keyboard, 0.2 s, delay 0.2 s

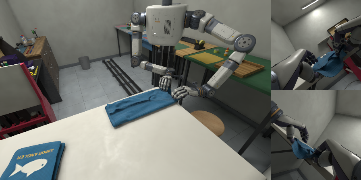R 193 551 756, -32 57 -76, -22 -82 -52, 1, tips 15 37 125, 21 53 126, 4 55 127, -13 50 122, -27 49 109. L 233 543 659, -80 57 -16, 56 82 11, 35, tips 15 -22 124, 21 -72 125, 4 -74 125, -13 -72 122, -28 -75 109. Base. Camera 1362, -3 58 81, 100 5 0

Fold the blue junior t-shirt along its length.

R> x1 L> x10 thumb 0 -7 -1 index 0 4 -1 middle 0 2 -1 ring 0 1 0
